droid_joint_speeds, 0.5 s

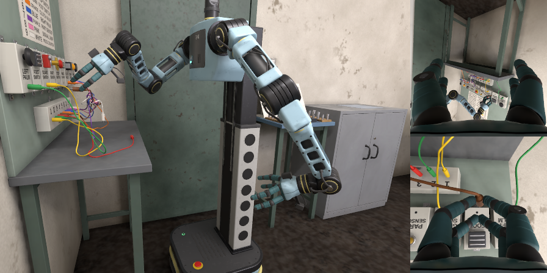R joints 49 -6 -55 92 -3 -94 -37, 565 72 1078, 77 3 -64, -4 100 0, 8, tips 18 -11 130, 19 13 130, -19 5 128, -19 -6 129. L joints -13 50 -118 43 67 97 -97, 3 366 724, 64 -67 -39, 68 72 -12, 112, tips 19 66 131, 19 -66 131, -19 -66 131, -19 66 131. Torso joints 761. Base. Camera 467 991 1101, -36 -90 -24, -93 37 2

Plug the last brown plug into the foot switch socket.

[0.16, -0.08, 0.10, -0.43, 0.05, 0.26, -0.04, 1.00, 0.000, 0.000, 0.000, 0.000, 0.001, 0.002, 0.000, 0.000, 0.000, 0.000, 0.000, 0.000, 0.00, 0.00, 0.00, 0.00, 0.00, 0.00, 0.00, 0.00, 0.000, 0.000, 0.000, 0.000, 0.000, 0.000, 0.000, 0.000, 0.000, 0.000, 0.000, 0.000, 0.000, 0.000, 0.000, 0.000]
